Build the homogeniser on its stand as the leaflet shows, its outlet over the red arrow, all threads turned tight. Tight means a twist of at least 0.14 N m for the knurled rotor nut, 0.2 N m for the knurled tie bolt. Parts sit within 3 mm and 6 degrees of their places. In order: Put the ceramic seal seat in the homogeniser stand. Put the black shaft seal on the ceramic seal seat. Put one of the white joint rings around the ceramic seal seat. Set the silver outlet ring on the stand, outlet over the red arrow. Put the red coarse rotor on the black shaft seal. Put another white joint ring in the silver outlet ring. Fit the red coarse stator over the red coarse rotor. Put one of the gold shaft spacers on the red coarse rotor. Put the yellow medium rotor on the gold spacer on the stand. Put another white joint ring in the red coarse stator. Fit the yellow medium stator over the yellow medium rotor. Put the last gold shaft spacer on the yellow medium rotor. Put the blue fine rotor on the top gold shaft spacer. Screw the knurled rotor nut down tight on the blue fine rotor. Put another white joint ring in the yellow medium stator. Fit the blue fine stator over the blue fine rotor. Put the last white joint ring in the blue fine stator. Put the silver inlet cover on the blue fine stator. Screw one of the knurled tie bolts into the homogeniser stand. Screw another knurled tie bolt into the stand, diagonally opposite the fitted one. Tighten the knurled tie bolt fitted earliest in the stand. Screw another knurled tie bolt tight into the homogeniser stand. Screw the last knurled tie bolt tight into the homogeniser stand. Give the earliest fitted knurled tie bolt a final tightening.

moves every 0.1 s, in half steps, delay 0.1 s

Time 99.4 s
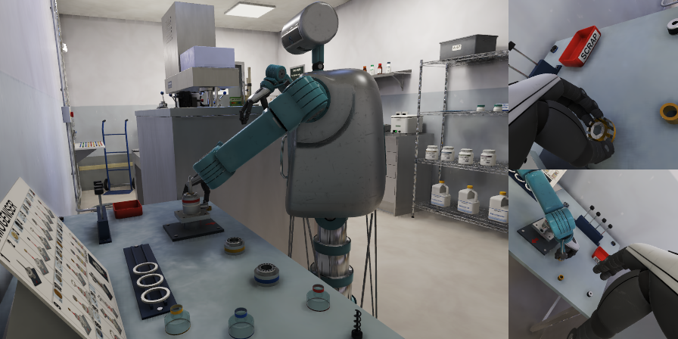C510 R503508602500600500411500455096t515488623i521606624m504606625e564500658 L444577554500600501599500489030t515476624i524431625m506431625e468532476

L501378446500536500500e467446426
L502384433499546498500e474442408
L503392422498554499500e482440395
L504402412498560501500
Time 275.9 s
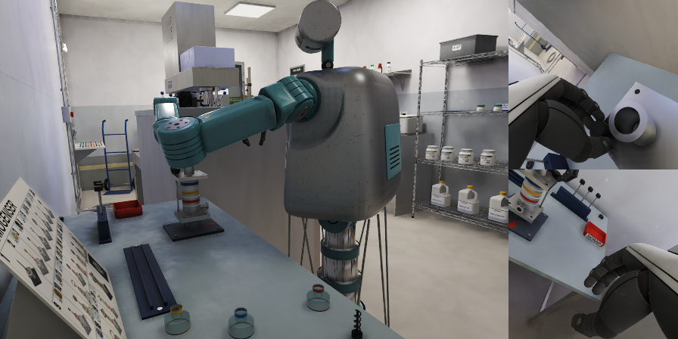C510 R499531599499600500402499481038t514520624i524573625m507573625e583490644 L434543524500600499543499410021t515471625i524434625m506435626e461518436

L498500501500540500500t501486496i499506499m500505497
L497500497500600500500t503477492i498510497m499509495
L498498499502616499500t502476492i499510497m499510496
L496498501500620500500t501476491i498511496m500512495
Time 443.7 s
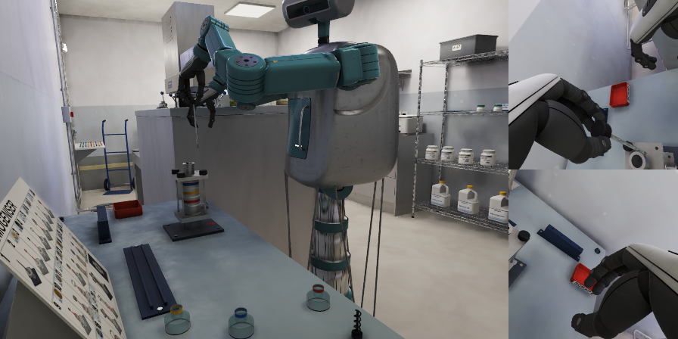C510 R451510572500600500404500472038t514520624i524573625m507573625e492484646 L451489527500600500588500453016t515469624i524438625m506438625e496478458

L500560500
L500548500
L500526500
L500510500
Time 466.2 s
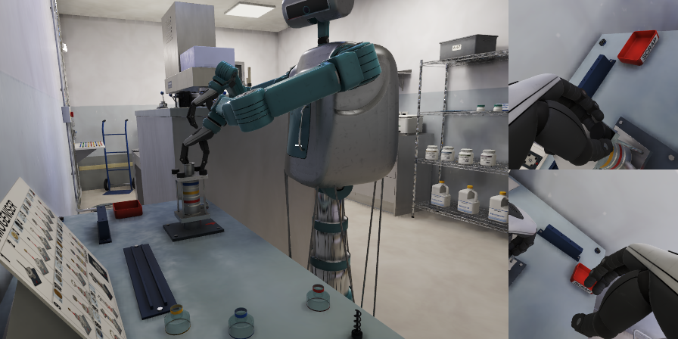C510 R451509572500600500404500472038t514520624i524573625m507573625e492484646 L450543532500600500599500489019t517471624i523436624m506438625e500497460

L499498498502586499500t501472489m499513494
L496498499502538499500i498511496m500515493
hold
Lt499474490
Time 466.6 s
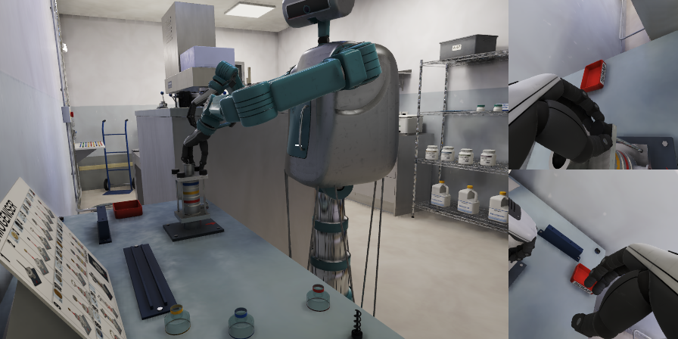C510 R451509572500600500404500472038t514520624i524573625m507573625e492484646 L450543532500600500588500453016t518469624i523437624m506438625e501494453

hold
L498498501500512500500
L498498499500546500500e498478484
L498500499499576498500
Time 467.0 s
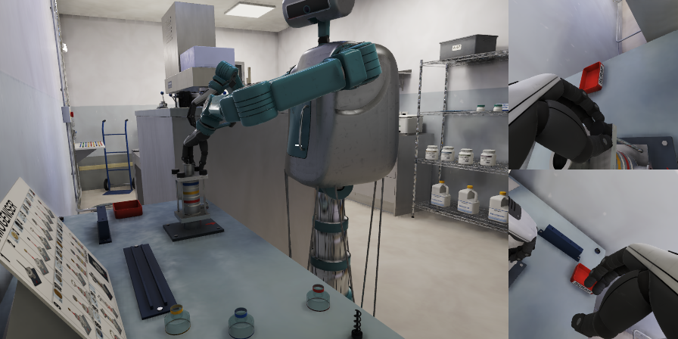C510 R451509572500600500404500472038t514520624i524573625m507573625e492484646 L450543532500600500581500441016t517469624i523437624m507438625e501492451

L498498499500586500500t499486496i499505499m499508497e493468491
L498498499502584499500t501500500i500500501m500501500
L498498499502582499500t500501500i500499500m500499500
Lt500502500i500499500m500498500
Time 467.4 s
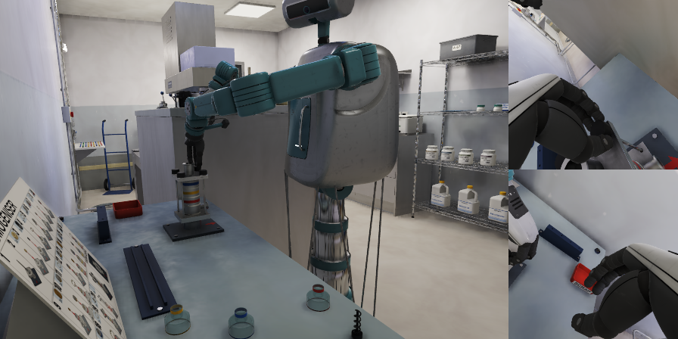C510 R451509572500600500404500472038t514520624i524573625m507573625e491484646 L449543531500600500540500408019t518470624i523435625m506437625e500488451

L500500500500486500500i500500499
L502500499500438500500m500499500e507498479
L502500501500416500500t499500500e516536485
L501500502500404500500e518560505
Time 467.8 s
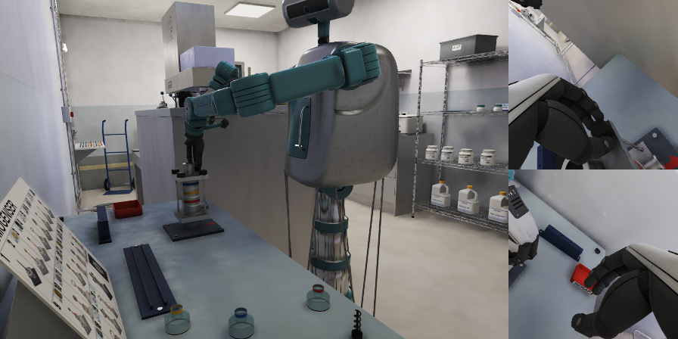C510 R451509572500600500404500472038t514520624i524573625m507573625e492484646 L450543531500600499559499419022t518472624i524434624m506435625e501491450

L498500501500394500500
L498498501501386502500
L499500502501378502500t498498500i500496501m500503500
L499500502500374500500t498501500m500505500
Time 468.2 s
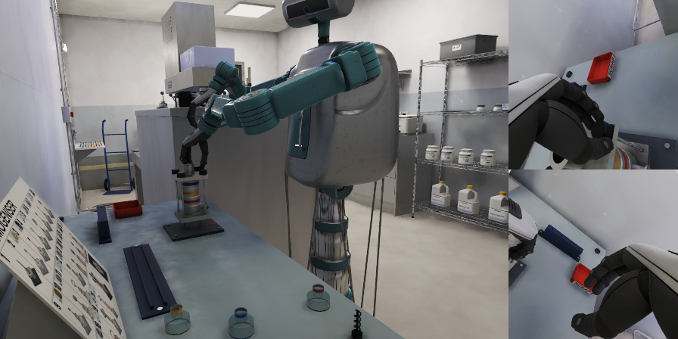C510 R451509571500600500404500472038t514520624i524573625m507573625e492484646 L449543531500600501599500486023t516473624i524434624m506436625e501500459

L501500502498396501500t499500500m500505500e486502589
L501500502498484501500t501492498i500502500m500502499
L500500500498572501500t502480494i499509498m499506496
L503500497500616500500t503470489i498514496m499512493e509478408
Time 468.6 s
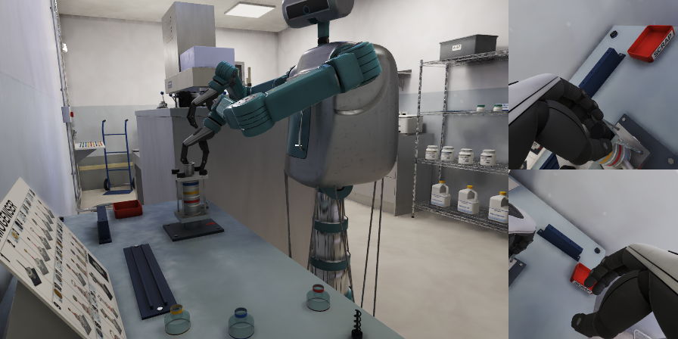C510 R451510572500600500404500472038t514520624i524573625m507573625e491484646 L449543532500600500599500514022t515472624i524432625m506438625e500500468

L501500498500622500500t502470489
L498498499500614500500i499510497m500515493
L498498499500604500500
L498498499502596499500t500486496i499505499m500508497e494468487
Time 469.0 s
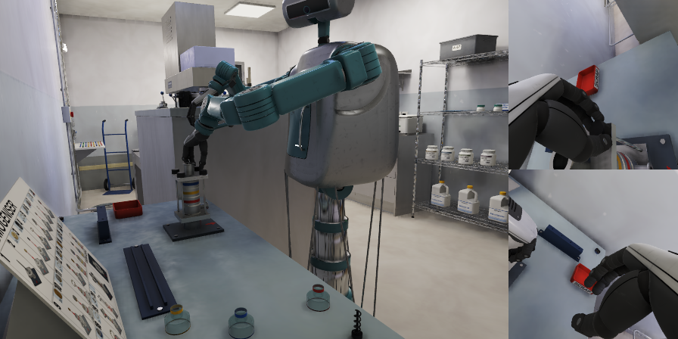C510 R451509572500600500404500472038t514520624i524573625m507573625e492484646 L450543532500600499572499430016t517468624i524437624m506437625e502495451

L496498499502592499500t500500499i499500500m499500500
L496498499502588499500t500501500i499499500m499499500
L498498501502540501500
L500500500502470499500e505506488
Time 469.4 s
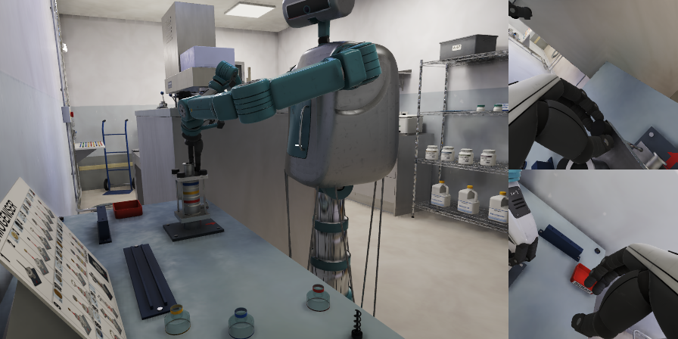C510 R451509572500600500404500472038t514520624i524573625m507573625e492484646 L449543531500600500527500404020t518470624i523434625m505436625e500492453

L502500499500426500500e510510478
L500500500500412500500
L501500502500408500500
L499500502500402500500i500502499
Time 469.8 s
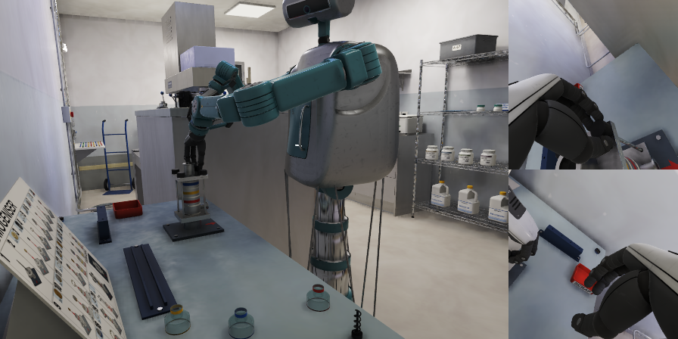C510 R451509572500600500404500472038t514520624i524573625m507573625e492484646 L450543531500600500570499428020t517471624i523434624m505436625e502494451

L499500502500392500500t500498499
L499498502501382502500t498500500i501497501m501503500
L499498502499376502500t499501500i501495501m501504500e486520598
L499498502498402501500t499499500i501496501m501500500e484494582
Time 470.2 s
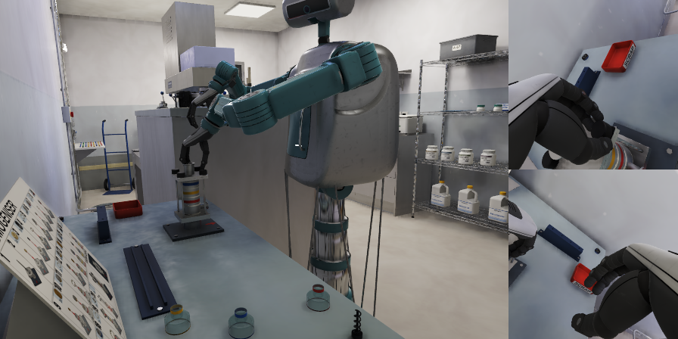C510 R451509572500600500404500472038t514520624i524573625m507573625e492484646 L449543531500600501600500499022t515472624i523433625m506437625e501499460

L501500502498492501500t501486496i500504499m500504497
L500500500498578501500t503475492i499511498m499510495
L501502496500618500500t504470488i498514496m499513493
L499500496500622500500t502472489
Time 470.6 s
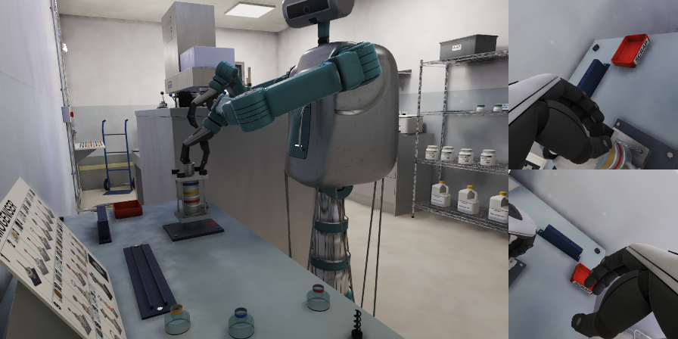C510 R451509572500600500404500472038t514520624i524573625m507573625e491484646 L450543532500600500600500491017t517469624i523437624m506437624e499497463

L497500497500610500500i499510497m500515493
L495500497500598500500t498474490m500515494
L498500499502592499500t499486496i499505499m500508498e495470489
L496500499502590499500t500500499i499500500m499500500
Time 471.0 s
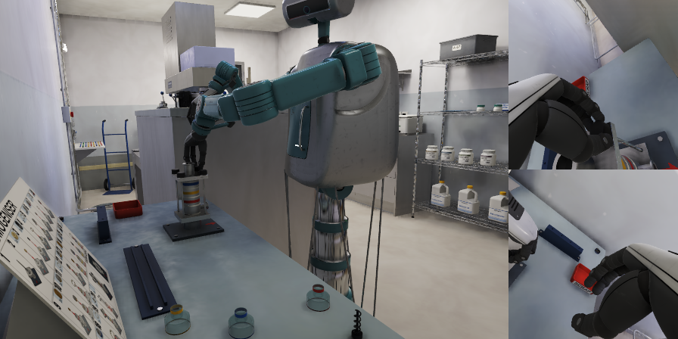C510 R451509572500600500404500472038t514520624i524573625m507573625e492484646 L450543532500600499559500420016t518468624i524437624m505437625e501491450

L496500499502586499500t500501500i499499500m500499500
L496500499502544499500
L498500499500478500500
L500500500500432500500e510510478
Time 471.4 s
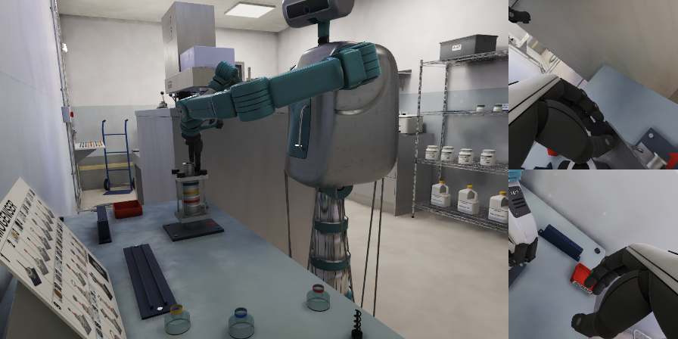C510 R451510572500600500404500472038t514520624i524573625m507573625e492484646 L449543531500600499536499407020t519471624i523435624m505436625e500490452

L502500499500414500500e515534487
L501500502500404500500t500498499
L498500501500396500500m500501499
L498498501501388502500t501498499i500502499
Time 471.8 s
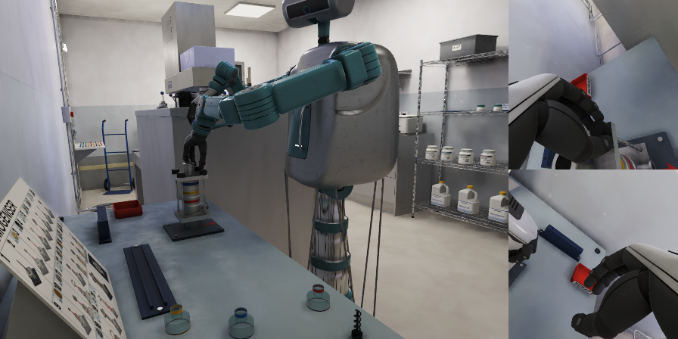C510 R451509572500600500404500472038t514520624i524573625m507573625e492484646 L450543531501600499580499441020t518470624i523435624m505436625e502495451

L499498502501380502500t497502501i501497501m501503501
L499500502501376502500t497503501m501503501
L499500502498404501500m501504501e487502585
L499500502498492501500t500492498i500503499m500502498
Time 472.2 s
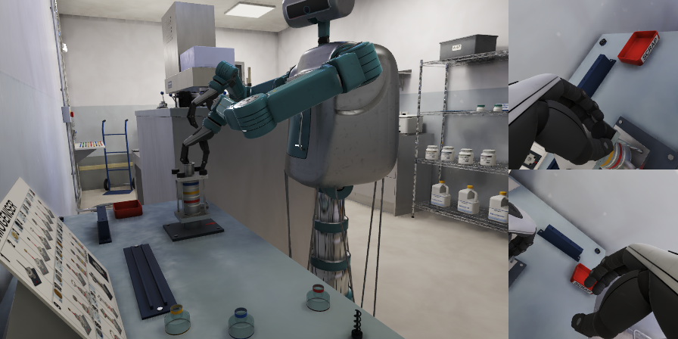C510 R451510572500600500404500472038t514520624i524573625m507573625e491484646 L449543532500600501597500526024t515474624i524432625m506438626e500501469

L500500500498578501500t502480494i499509498m499508496
L503502495499618498500t503470489i498514496m499512493e510478406
L501500496500622500500t502471489m499513494
L497498497500612500500t499473489i498511496m500515493
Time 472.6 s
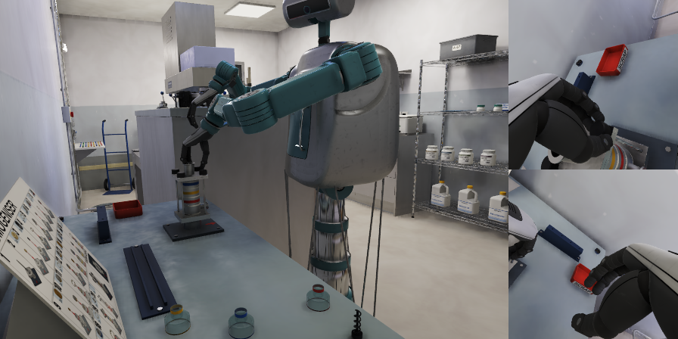C510 R451509571500600500404500472038t514520624i524573625m507573625e492484646 L450543532500600500595499469016t519468623i523437624m506438625e501498458

L497498497500602500500t498475490
L498498499502596499500t499488496i499505498m500507497e495468489
L498498499502592499500t501500500i501500500m499500500
L496498499502584499500t500501500i500499500m499499500
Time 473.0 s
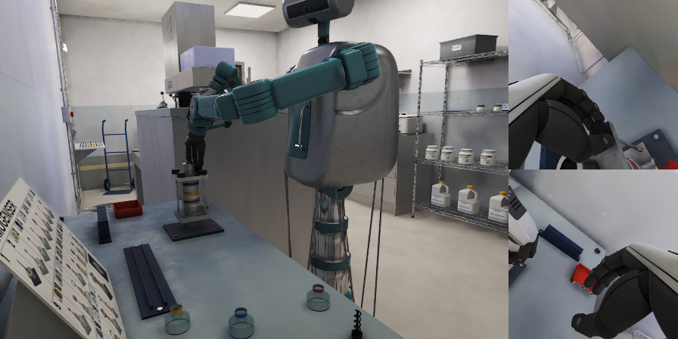C510 R451509572500600500404500472038t514520624i524573625m507573625e492484646 L450543531500600499544499410017t519469624i523436624m506437625e500491451

L496498499502532499500i500499500
L498500501502466499500t499500500e506508486
L500500500500424500500e517530481
L500500500500408500500i500501500
